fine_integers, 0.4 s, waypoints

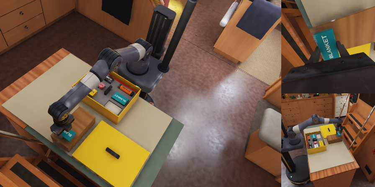R 721 -44 140, -1 0 -100, -100 0 1, 54. Base. Camera 985 354 1191, -56 -16 -81, -52 83 19
72052,-4364,13968,22156,-22230,-101,5427,0,0,0

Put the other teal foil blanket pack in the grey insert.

56578,514,16354,22159,-22221,-104,4728,3,5,1
